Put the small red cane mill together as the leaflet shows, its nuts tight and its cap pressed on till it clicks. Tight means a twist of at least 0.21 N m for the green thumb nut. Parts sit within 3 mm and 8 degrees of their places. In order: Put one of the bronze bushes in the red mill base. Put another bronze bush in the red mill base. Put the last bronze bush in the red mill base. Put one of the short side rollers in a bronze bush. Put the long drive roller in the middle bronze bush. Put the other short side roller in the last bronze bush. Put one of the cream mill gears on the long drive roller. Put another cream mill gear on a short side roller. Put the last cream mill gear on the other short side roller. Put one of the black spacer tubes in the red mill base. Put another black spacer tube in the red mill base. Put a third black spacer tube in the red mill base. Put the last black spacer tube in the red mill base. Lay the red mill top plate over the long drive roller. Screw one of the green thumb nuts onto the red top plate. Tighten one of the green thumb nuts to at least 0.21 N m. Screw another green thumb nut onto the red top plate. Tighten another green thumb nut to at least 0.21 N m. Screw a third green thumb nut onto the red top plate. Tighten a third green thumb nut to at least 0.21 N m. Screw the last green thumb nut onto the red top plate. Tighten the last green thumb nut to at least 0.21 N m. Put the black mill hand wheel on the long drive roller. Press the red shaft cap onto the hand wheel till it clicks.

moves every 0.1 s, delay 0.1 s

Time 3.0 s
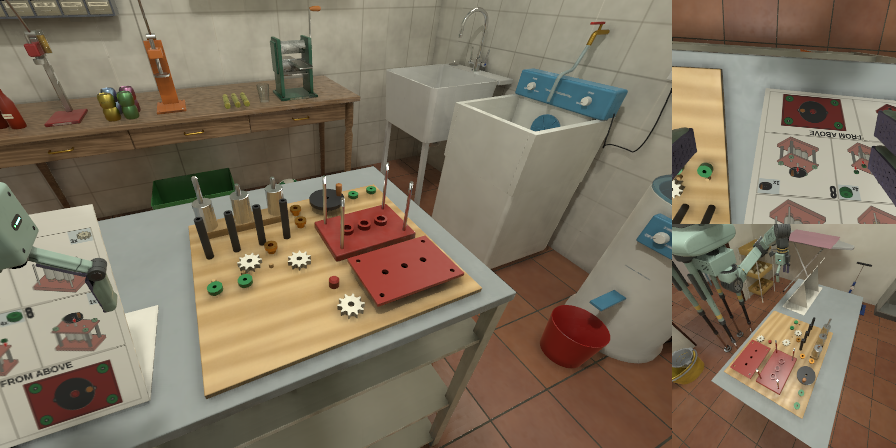C537 R423569300500600500410500456120e409550221 E474537

hold
E510500
E534501
E568501
E600502
E622502
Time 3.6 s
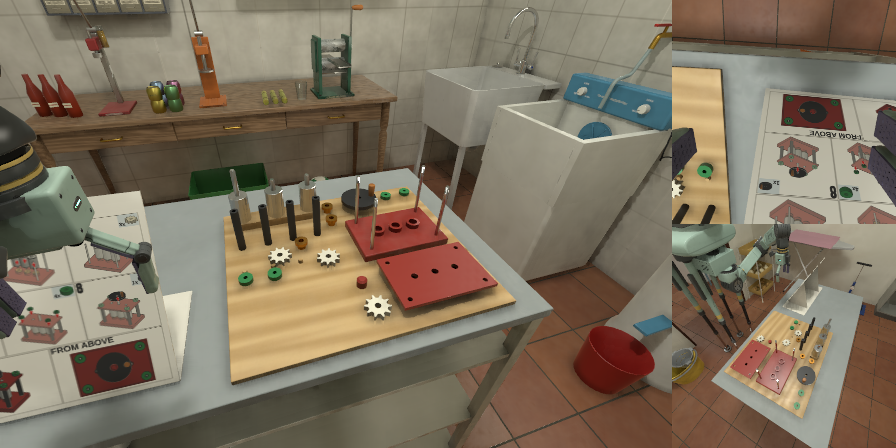C537 R434569310500600500404500471120e409550234 E483537

E627503
E612502
E581502
hold
hold
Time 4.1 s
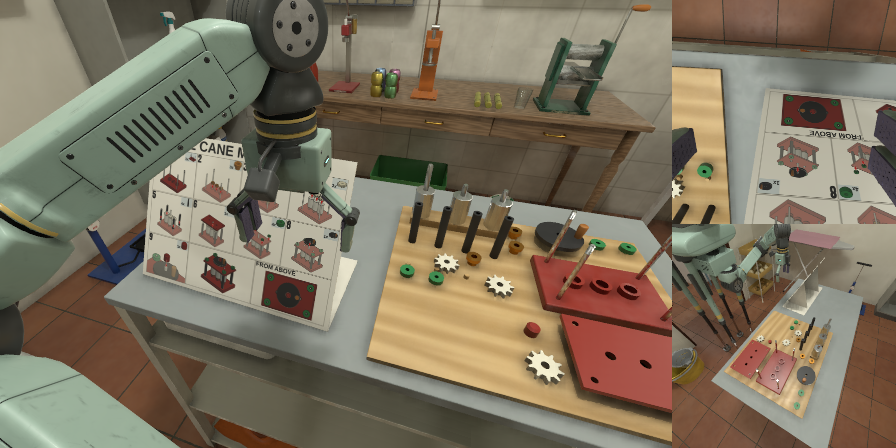C537 R489569332500600500404500527120e426550282 E516538

hold
hold
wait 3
B500499501
B500495503
B501490506
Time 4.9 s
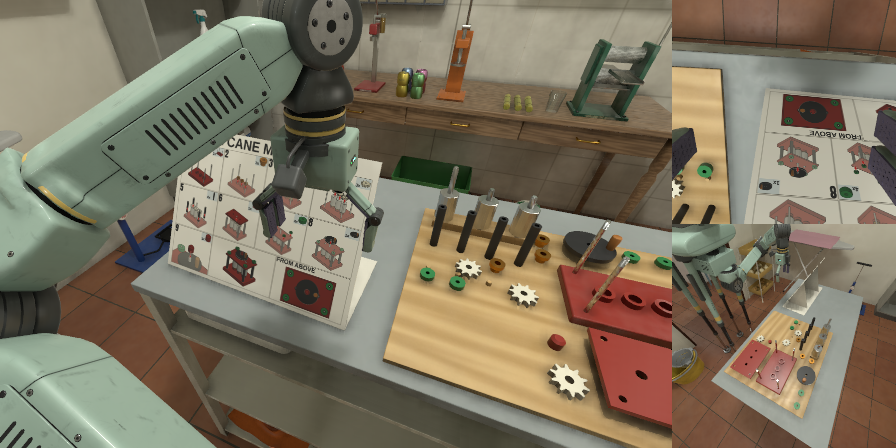C538 R493569332500600500405500531120e428550285 E518538

B502483509
B503477512
B503472516
B503468519
B504464521
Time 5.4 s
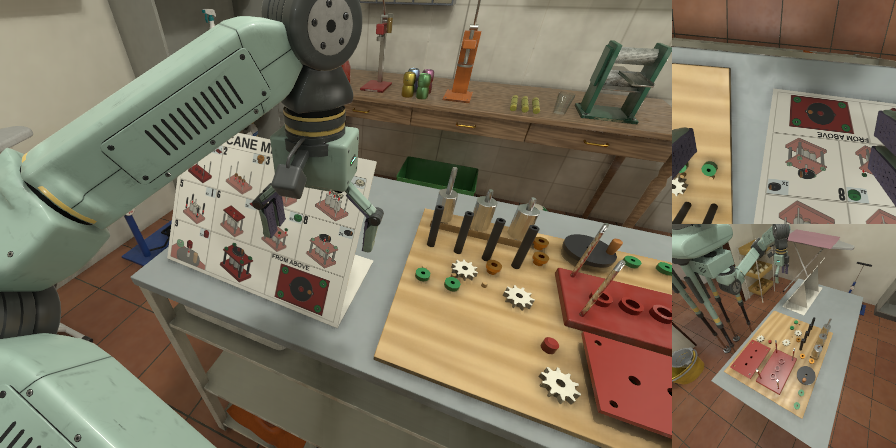C538 R493569332500600500405500531120e428550285 E518538

B504460522
B505458523
B505457524
B505457525
B505457525
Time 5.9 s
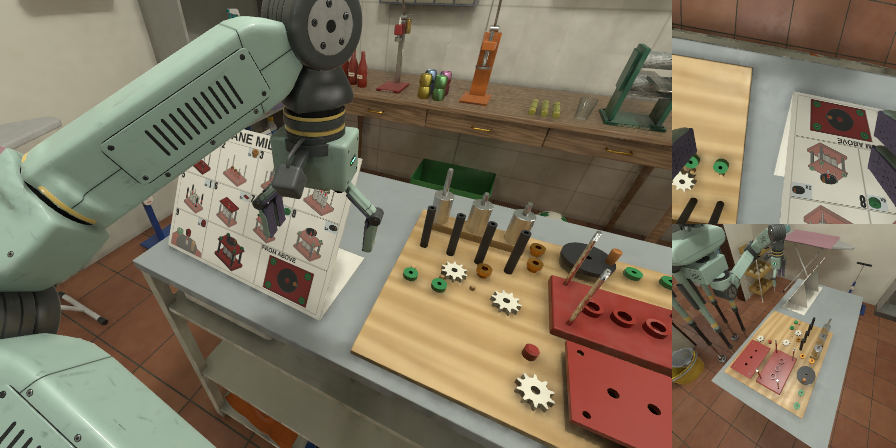C538 R493569332500600500405500531120e428550285 E518538

B505457525
B504459523
B504462521
B504467519
B504470517
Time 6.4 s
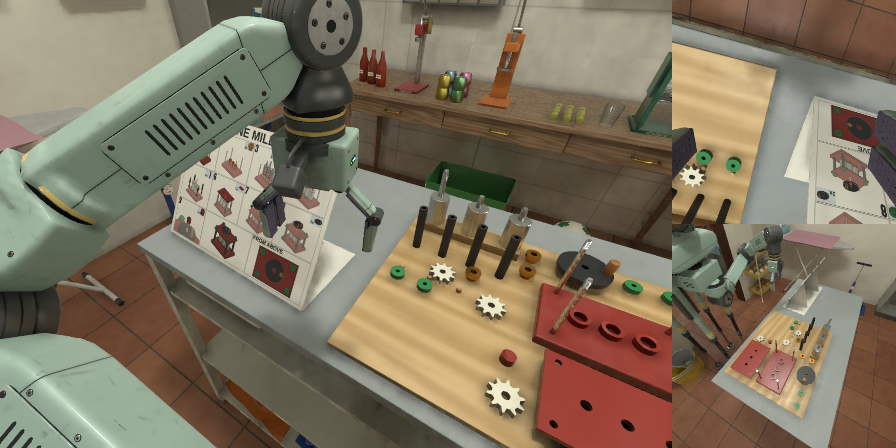C538 R493569332500600500405500531120e428550285 E518538

B503474515
B502480511
B501486508
B500492505
hold
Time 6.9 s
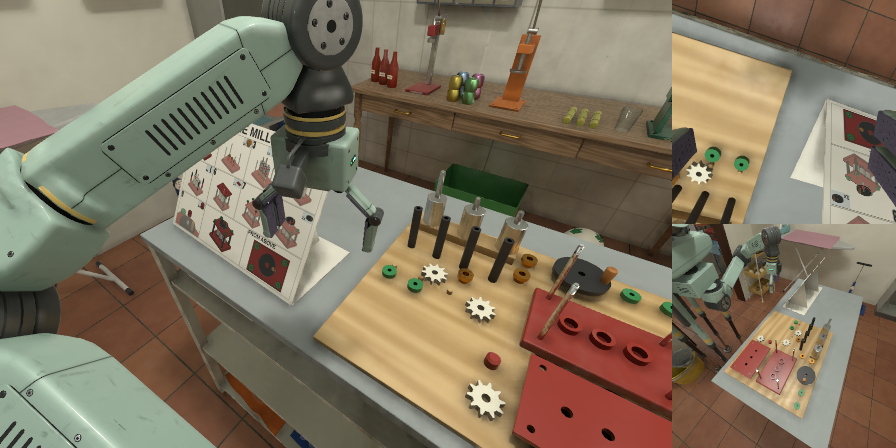C538 R493569332500600500405500531120e428550285 E518538

hold
hold
hold
hold
E495501
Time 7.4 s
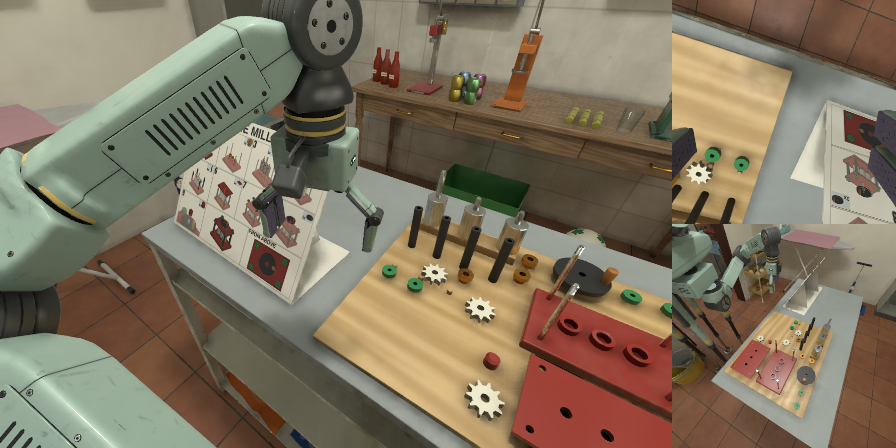C538 R493569332500600500405500531120e428550285 E518538

E474506
E442514
E413522
E402524
E414521
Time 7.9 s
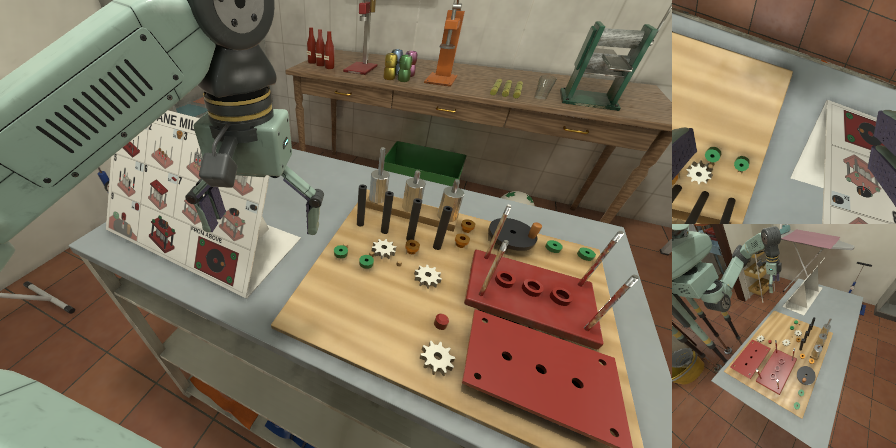C541 R469568329500600500400500508120e417549268 E505541

E444514
hold
hold
hold
hold
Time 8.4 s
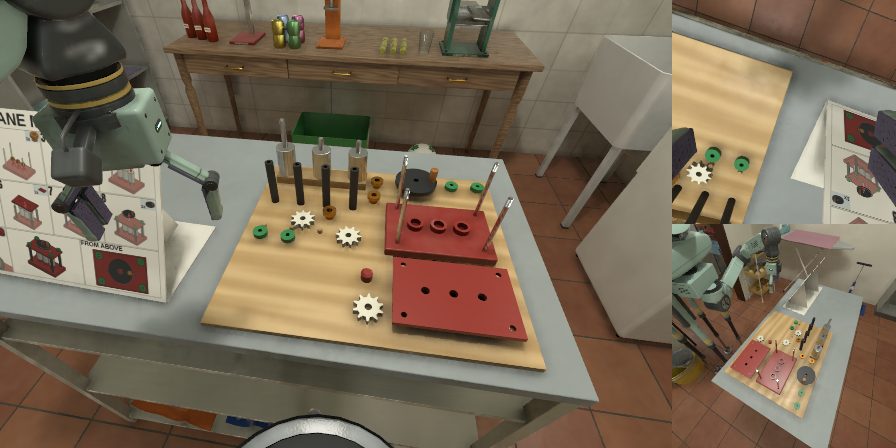C544 R446567319500600500401500484120e411547247 E490545

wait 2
R507502508500497500460e505488501
R514505517500493500460e510476504
R523508527500489500460e511475516
R528511535500486500500e508485533
R532512540501484500500e509490541
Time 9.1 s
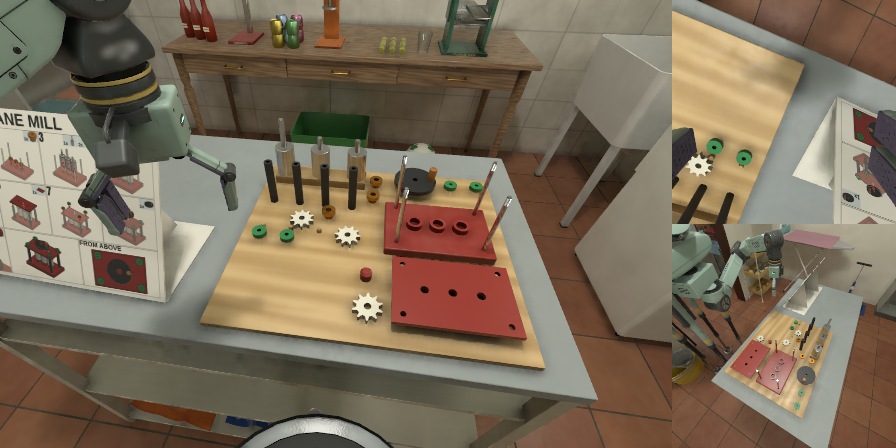C544 R451569326500600499403500474120e414540250 E490545

R534513542501483500500
R535512541501483500500e514492544
R535512541501484500460e514498547
R534513541501484500460e513508550
R534513542501483500460e516508549
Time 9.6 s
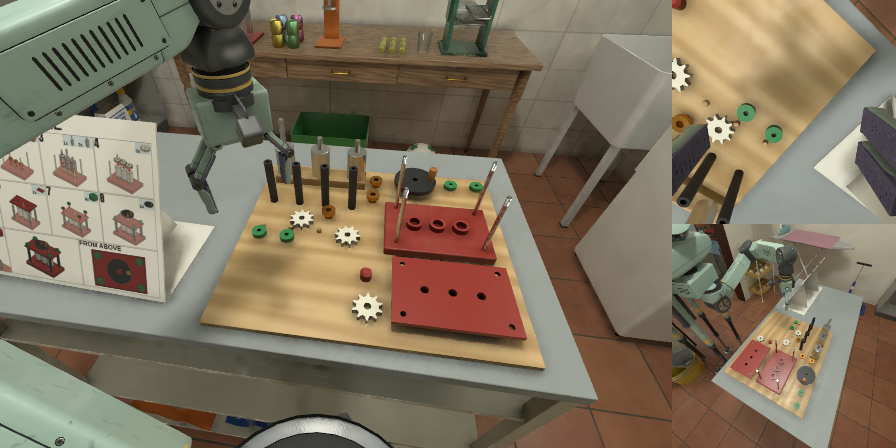C544 R468575346500600499415499448102e420535274 E490545

R535514542502483499460e520505545
R534513541502484500462e522511546
R534514540501484500500e524513545
R532515539501484500500
R527513533501487500500
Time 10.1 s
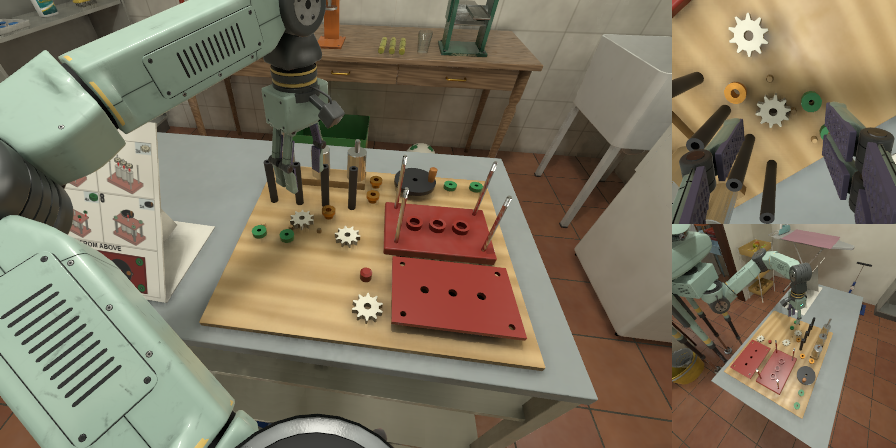C544 R485582367500600499434499425056e431540299 E490545

R520512524501490500500
R511517514
R505524506
R501535501
R500540500
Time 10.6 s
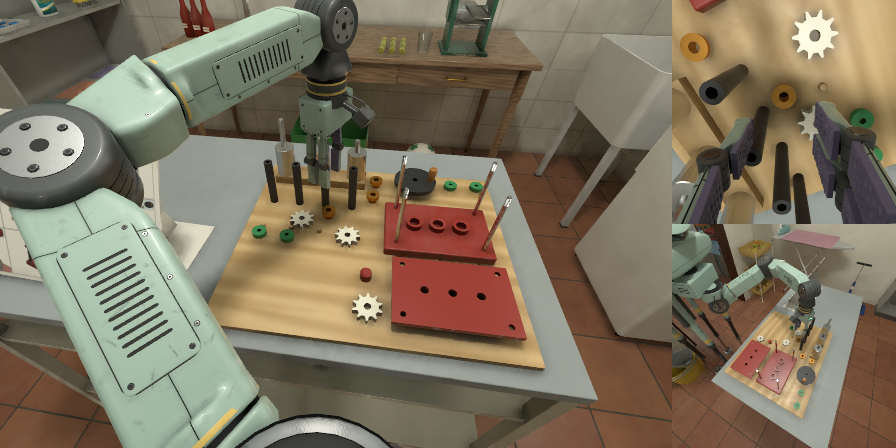C544 R495591378500600499446499416046e439543309 E490545

R499535500
R500525500
R500513500
hold
hold
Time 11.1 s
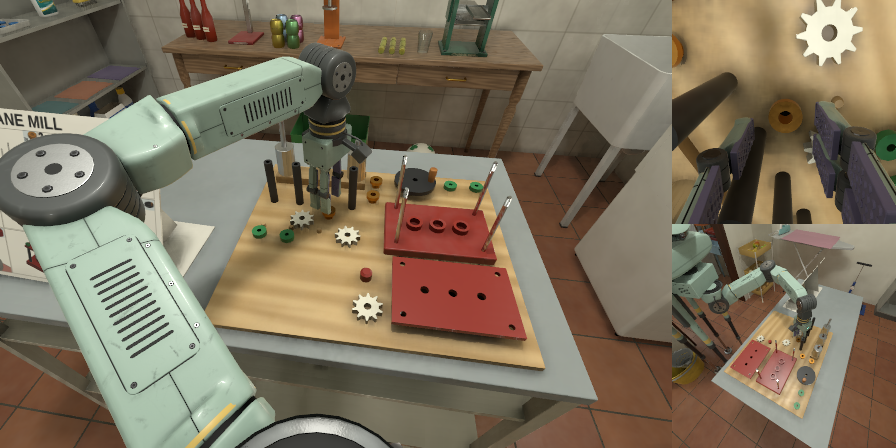C544 R495606378500600500446500416046e436550310 E490545

R500507499500499500500
R500514499
R500517500
R500514500
R501508500
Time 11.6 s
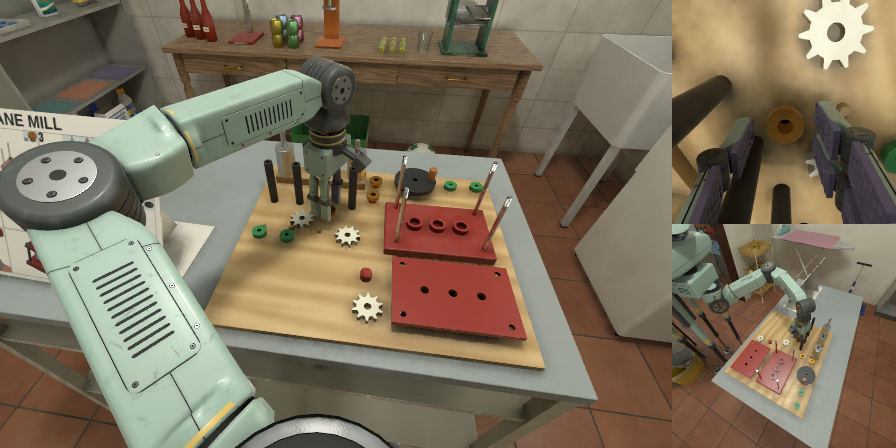C544 R495611378500600500446500416046e435552310 E490545

hold
R500500500
R500500500500500500472
hold
hold
hold
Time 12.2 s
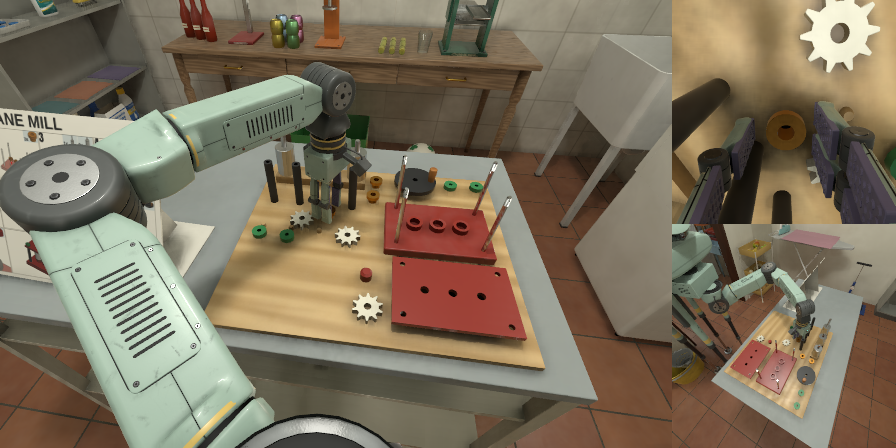C544 R495613378500600500446500416042e435553310 E490545

hold
hold
hold
hold
hold
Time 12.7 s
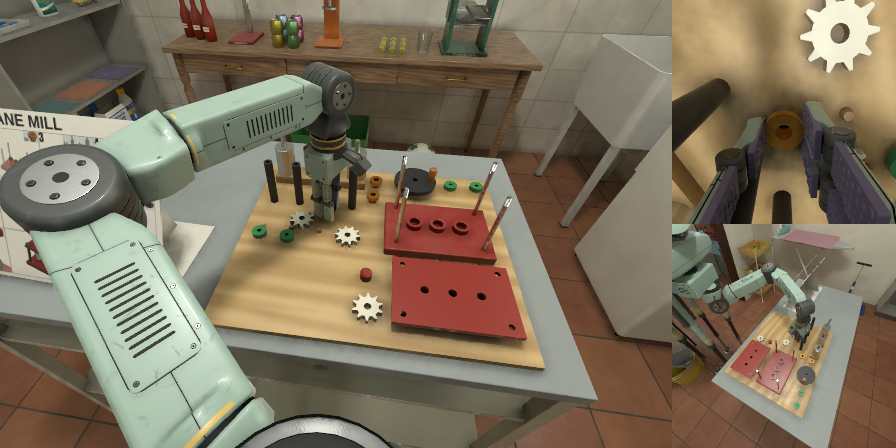C544 R495613378500600500446500416027e435553310 E490545

hold
R499489500
R499476500
R500460500
R501452500
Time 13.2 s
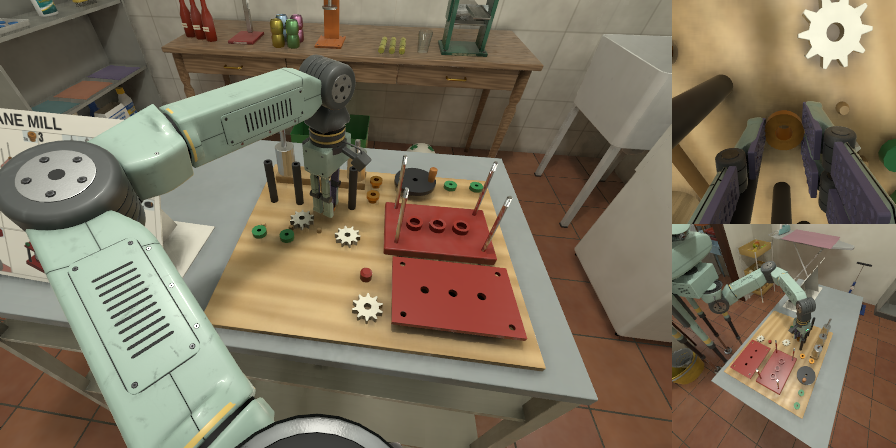C545 R494608378500600500446500416027e436551310 E490545

R501452500
R501458499
R505470498500498500500
R513481497501496501500
R526488494501493502500e513493507
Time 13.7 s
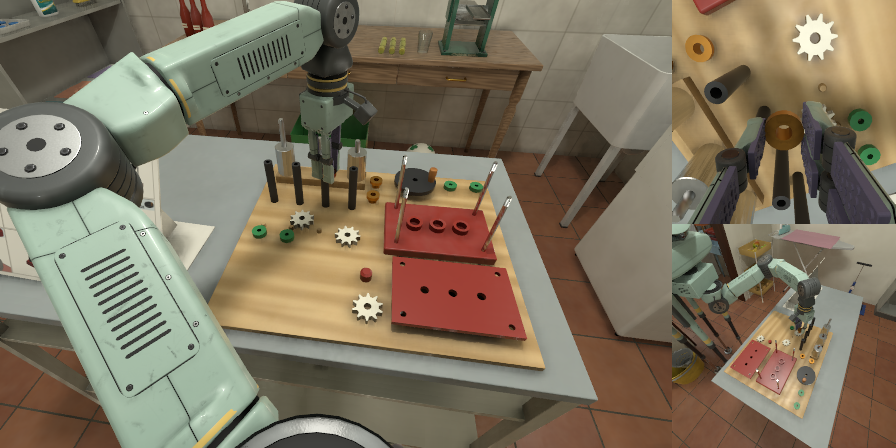C544 R495586378500600500447500415027e440542309 E490545

R539490489501490502500e518497513
R548492487501487503500e524494515
R553494486501485503500e530490516
R555499485501485503500e532498520
R551505485501486503500e531503520
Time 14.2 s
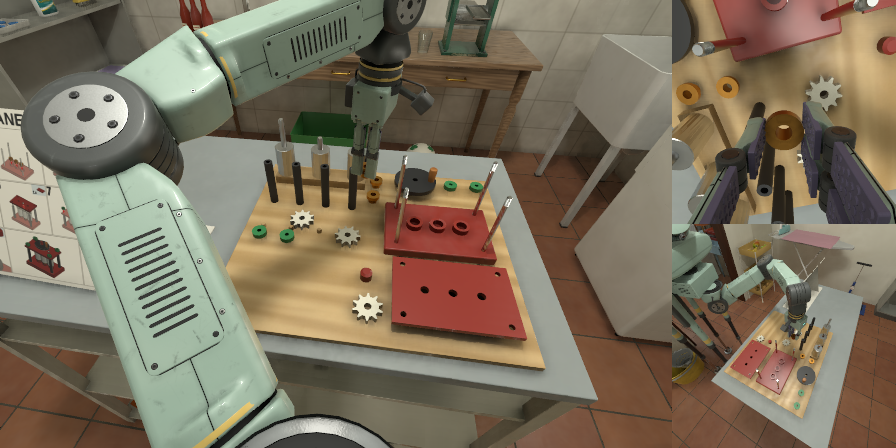C544 R516581373495600502465500406027e451538315 E490545

R546516487501487503500
R538526490501489503500
R526536493501492502500
R516542495501495502500
R508537498500498501500
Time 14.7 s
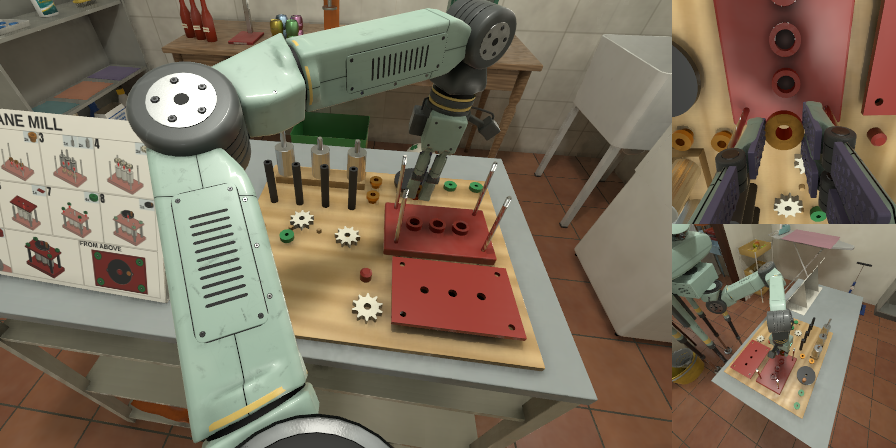C544 R537591366489599502485500401027e464540323 E490545

R503526499
R500513500500500500500
hold
hold
hold
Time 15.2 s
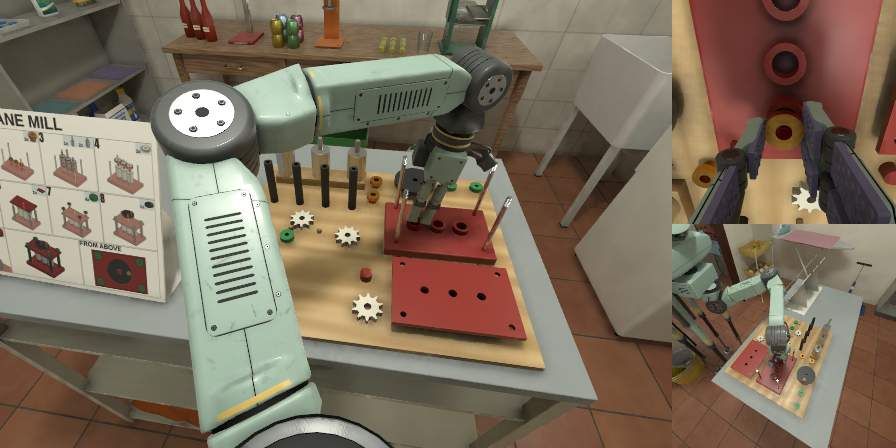C544 R539603366487599502487500401027e465544326 E490545

R499501500
R499503500500500499500
R499504500
R500504500
R500504500500500498500
R499504500500500494500
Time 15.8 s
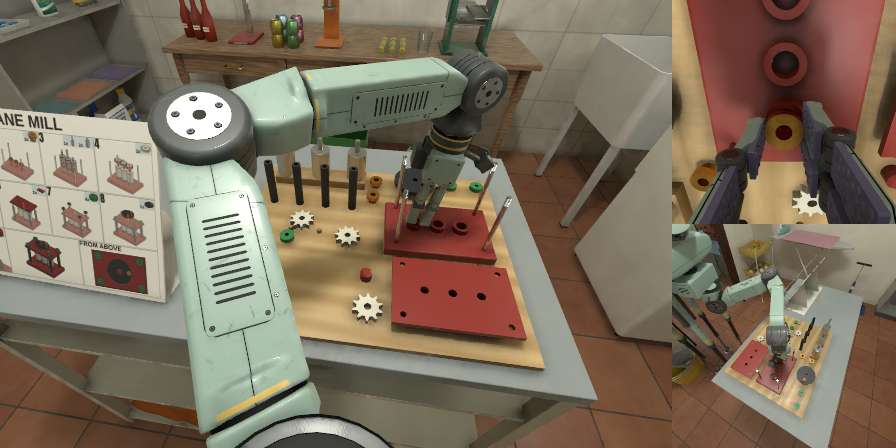C544 R539605366488599502487500401027e465545326 E490545

R498505500499500491500
R498507501499500492500
R500501501500500501500
R501500501500500502500
hold
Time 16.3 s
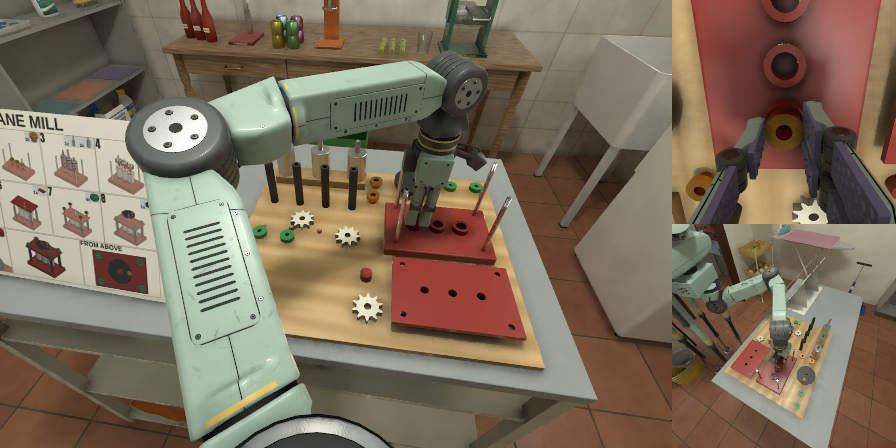C544 R539605366497600502487501401027e460547325 E490545

hold
hold
hold
hold
R501500500499500501500
R501499500499500504500
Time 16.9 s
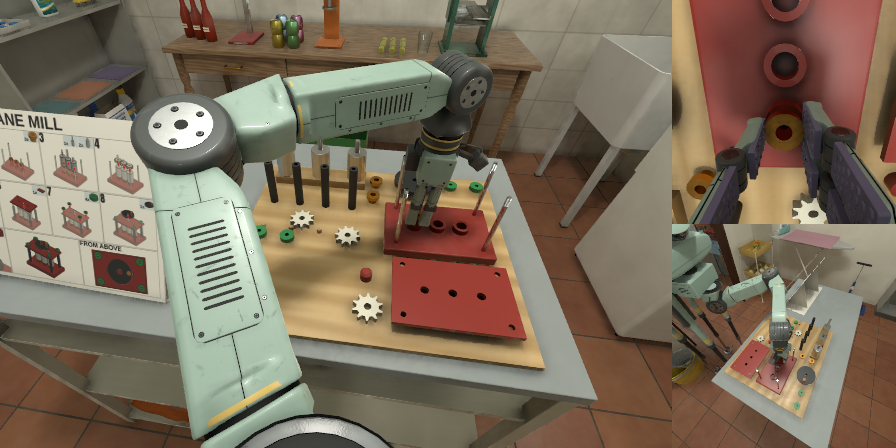C544 R539605366496600501487501401027e460547325 E490545

R502499500
R502501500500500502500
R501503500500500497500
R499504500499500493500
R498505500499500491500
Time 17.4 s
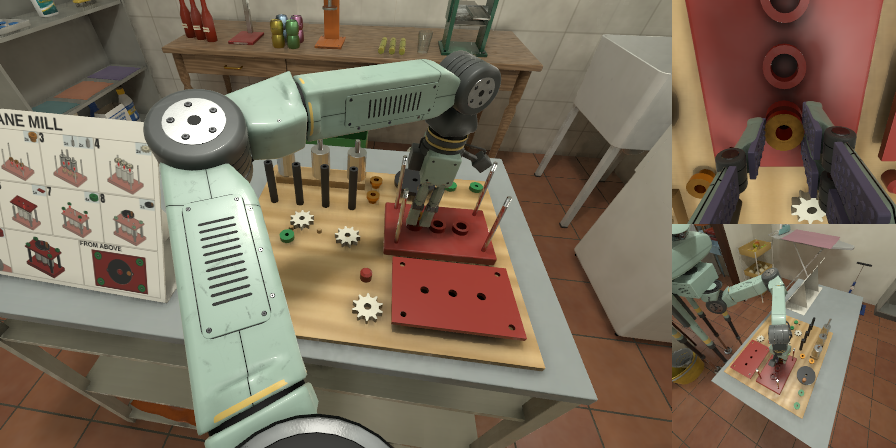C544 R539605366493600500487499401027e462547326 E490545

R499506500499500493500
R499506501499500495500
R500504500
R500502500500500498500
hold
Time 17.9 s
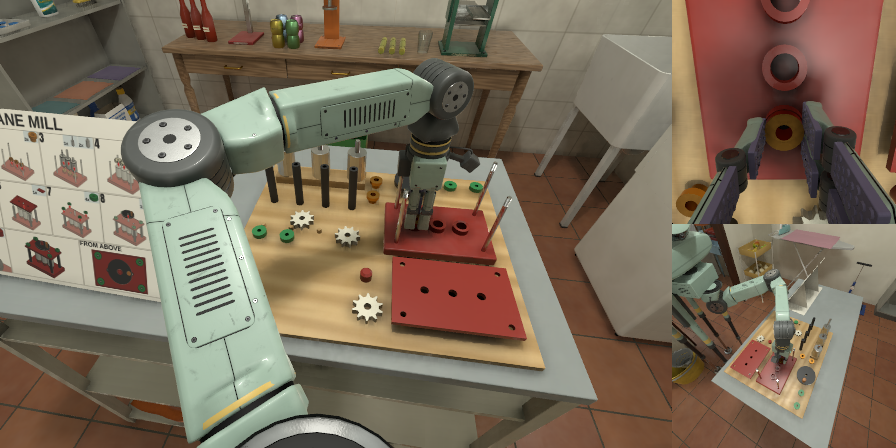C544 R538608366504600498487499401027e456551325 E490545

hold
R501501500500500500515
R501501500500500500511
hold
R499500500
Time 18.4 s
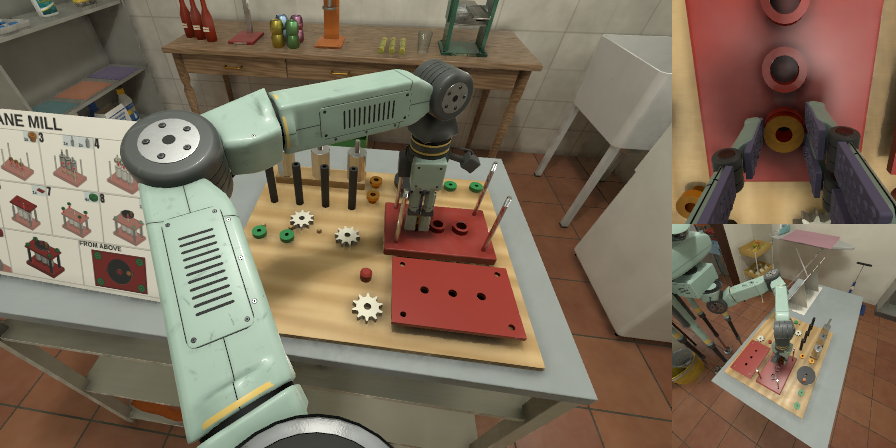C544 R539608366504600499487499401034e456551325 E490545

hold
hold
R500498500
R500490500501500502500
R500482501501500504500
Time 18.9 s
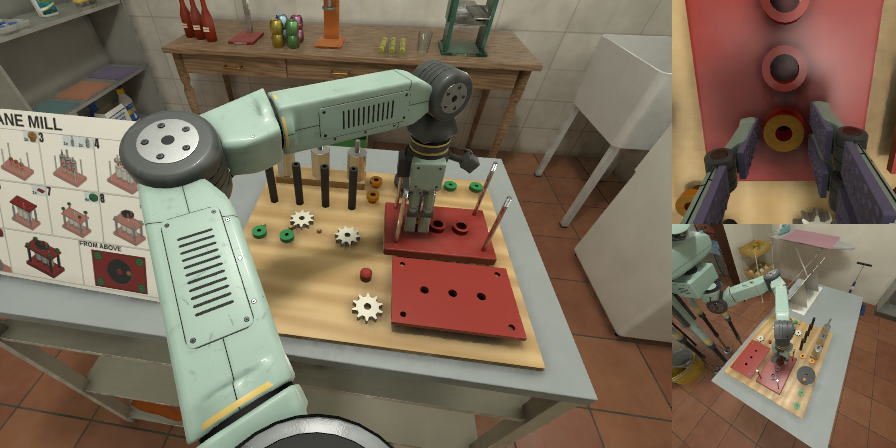C544 R538608366504600499487499401038e456551324 E490545

R502481505501500504500
R504486512500498502500
R508493526500496502500
R510497538500494503500
R507500540500494503500
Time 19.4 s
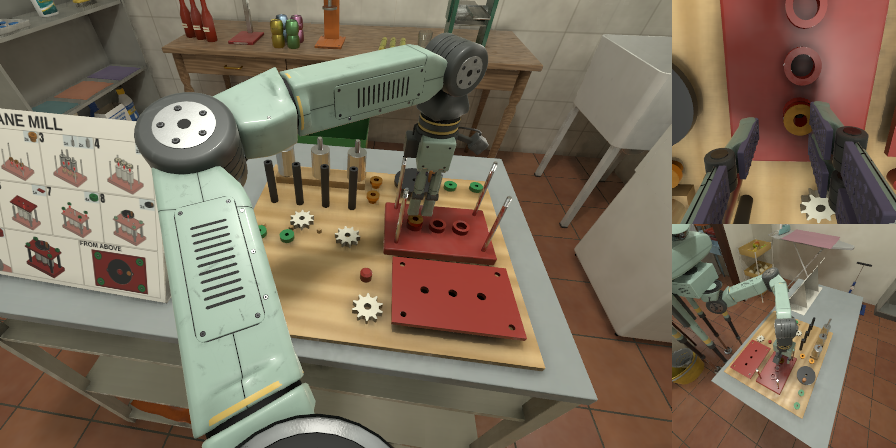C544 R540600372499600500490500401038e463547326 E490545

R502501537501494503500
R496502531501495502500
R493502528501495502500
R483503532501494503500
R474504535501493504500
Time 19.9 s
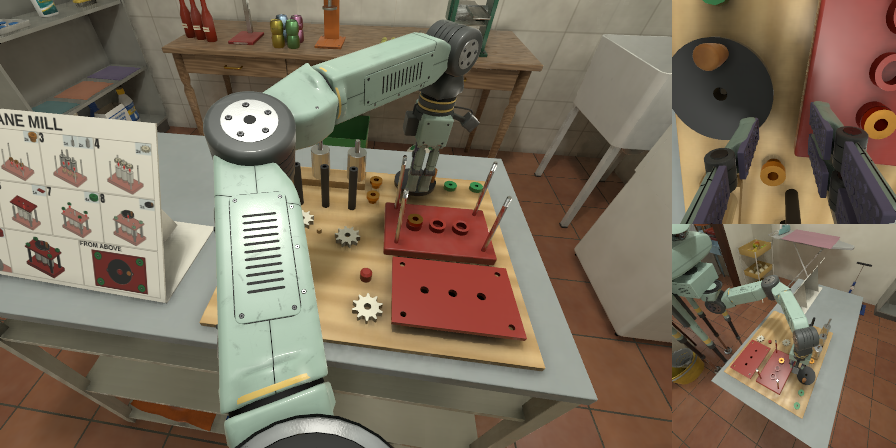C544 R540601389495600499500499400038e476549331 E490545

R465507535501492504500
R464509529501493503500
R471511518500495502500
R482511510500497502500
R492508504
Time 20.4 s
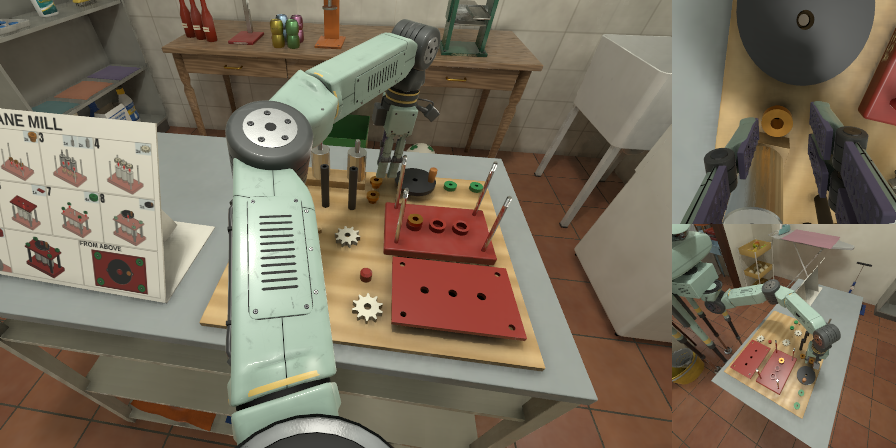C544 R525604404490599498512499401038e479553333 E490545

hold
hold
hold
R500507500
R500514499
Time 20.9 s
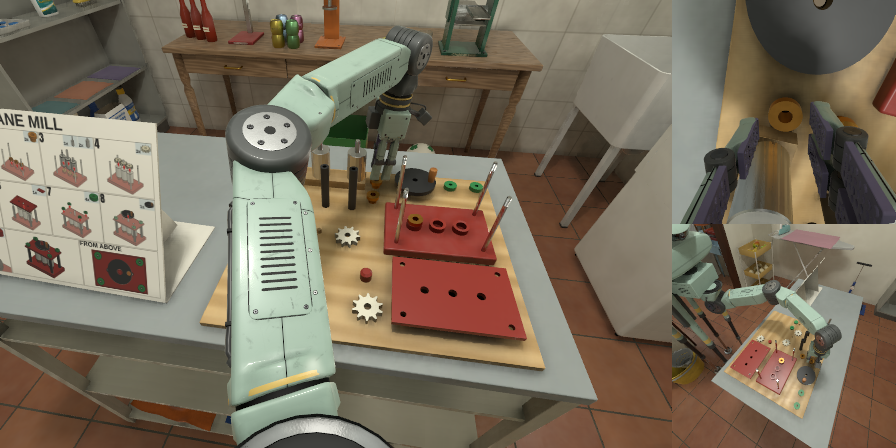C544 R523606405489599498513499401038e478554333 E490545

R500517499
R500514500501500500500
R500507500
hold
R500500500
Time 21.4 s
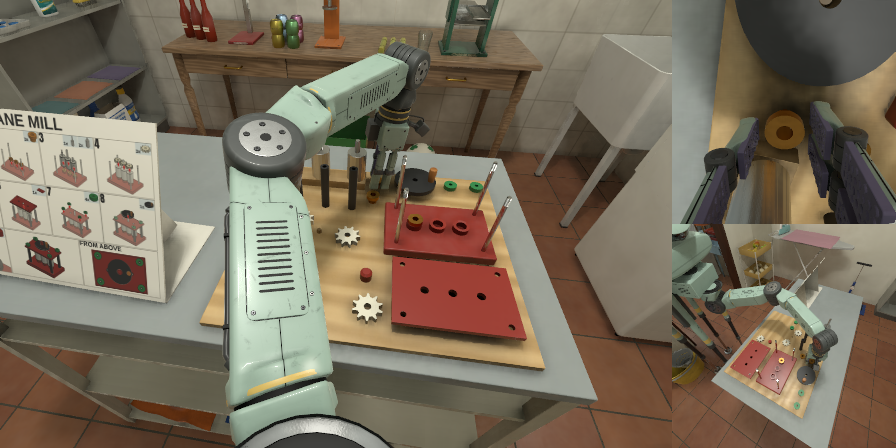C544 R523613405488599499513500401038e476556333 E490545

R500500500500500500480
hold
hold
hold
hold
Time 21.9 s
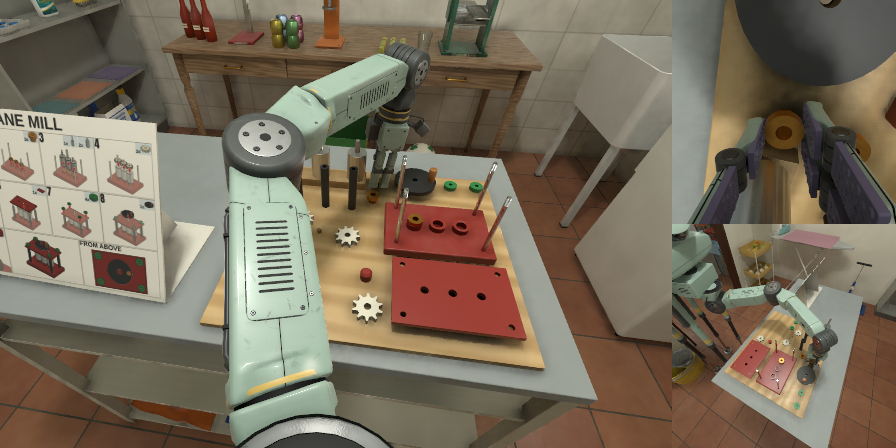C544 R523613405488599499513500401027e476556333 E490545

hold
hold
hold
R500488500
R500474500
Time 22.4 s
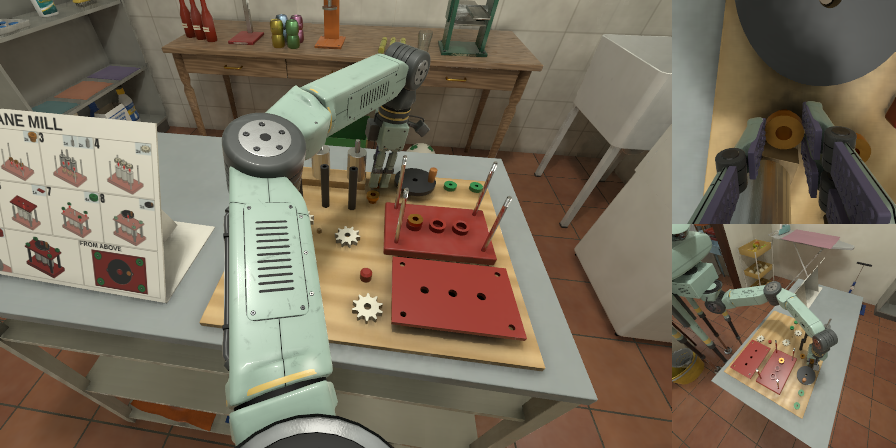C544 R523612405488599499513500401027e476556333 E490545

R500458500
R500452500
R501457499
R504469497
R513483492499502502500
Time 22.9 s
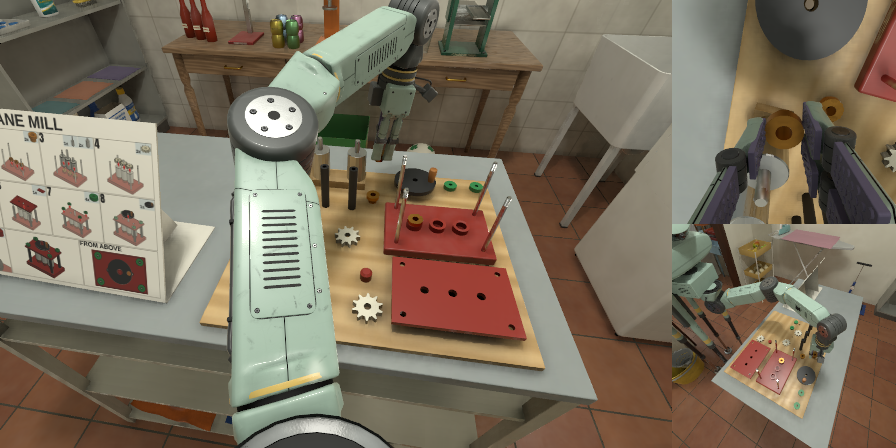C544 R523592405489599499513500401027e480548332 E490545

R524494484499504503500
R533502474500506504500
R536505468500507503500
R532505467500507503500
R527506468499506503500
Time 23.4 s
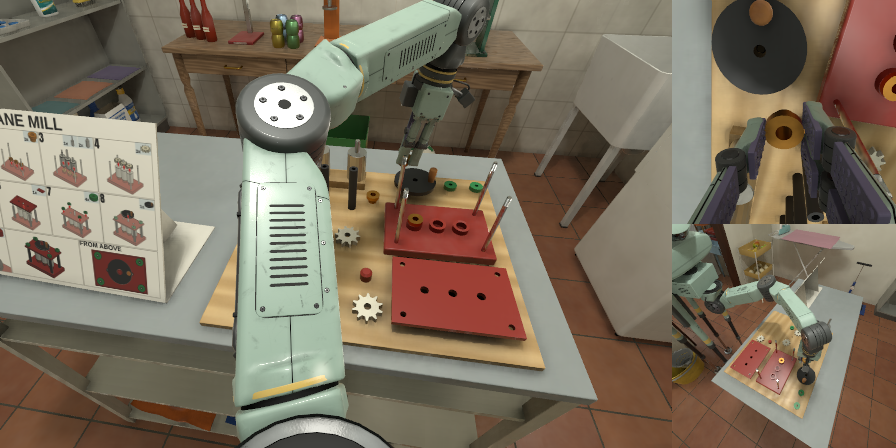C544 R538591393483599500503501400027e484544331 E490545

R524506463499506503500
R524508456499507503500
R520509452500508503500
R515510454499507503500
R509511466499505503500
